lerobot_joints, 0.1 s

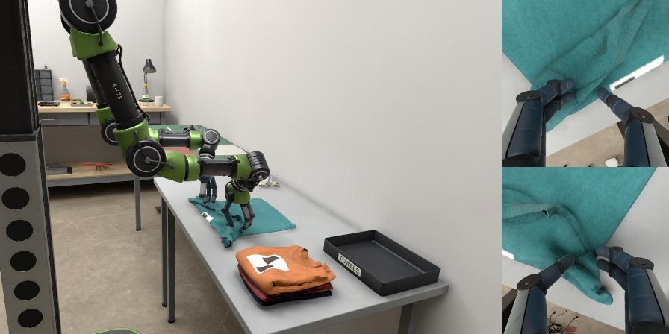R joints -1 12 74 37 -104 59, 515 -139 836, 7 5 -100, 55 -83 -1, 31, tips 0 -25 145, 12 23 147, -12 23 146. L joints -9 8 81 38 -103 63, 484 82 845, 8 -7 -99, -61 -79 0, 33, tips 0 26 146, 12 -24 147, -12 -24 147. Torso joints 733. Base. Camera 45 -1235 1372, 41 87 -27, 91 -41 5
{"right_j1.pos": -1.4, "right_j2.pos": 12.3, "right_j3.pos": 74.4, "right_j4.pos": 36.9, "right_j5.pos": -104.1, "right_j6.pos": 59.5, "right_grip.pos": 24, "right_thumb_x.pos": 0.0, "right_thumb_y.pos": -24.5, "right_thumb_z.pos": 145.4, "right_index_x.pos": 11.5, "right_index_y.pos": 23.3, "right_index_z.pos": 146.5, "right_middle_x.pos": -11.5, "right_middle_y.pos": 23.3, "right_middle_z.pos": 146.4, "left_j1.pos": -9.0, "left_j2.pos": 8.0, "left_j3.pos": 81.5, "left_j4.pos": 38.4, "left_j5.pos": -103.3, "left_j6.pos": 63.2, "left_grip.pos": 26, "left_thumb_x.pos": 0.0, "left_thumb_y.pos": 25.7, "left_thumb_z.pos": 145.7, "left_index_x.pos": 11.5, "left_index_y.pos": -24.5, "left_index_z.pos": 146.7, "left_middle_x.pos": -11.5, "left_middle_y.pos": -23.8, "left_middle_z.pos": 146.7, "t1.pos": 733.1, "forward.pos": 0.0, "left.pos": 0.0, "turn_left.pos": 0.0}

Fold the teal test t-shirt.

{"right_j1.pos": -1.3, "right_j2.pos": 12.7, "right_j3.pos": 72.0, "right_j4.pos": 36.6, "right_j5.pos": -102.6, "right_j6.pos": 58.2, "right_grip.pos": 25, "right_thumb_x.pos": 0.0, "right_thumb_y.pos": -24.7, "right_thumb_z.pos": 145.3, "right_index_x.pos": 11.5, "right_index_y.pos": 23.6, "right_index_z.pos": 146.5, "right_middle_x.pos": -11.5, "right_middle_y.pos": 23.6, "right_middle_z.pos": 146.4, "left_j1.pos": -9.0, "left_j2.pos": 8.2, "left_j3.pos": 79.3, "left_j4.pos": 38.1, "left_j5.pos": -101.7, "left_j6.pos": 61.9, "left_grip.pos": 26, "left_thumb_x.pos": 0.0, "left_thumb_y.pos": 26.0, "left_thumb_z.pos": 145.6, "left_index_x.pos": 11.5, "left_index_y.pos": -24.9, "left_index_z.pos": 146.6, "left_middle_x.pos": -11.5, "left_middle_y.pos": -24.0, "left_middle_z.pos": 146.6, "t1.pos": 733.1, "forward.pos": 0.0, "left.pos": 0.2, "turn_left.pos": 0.0}
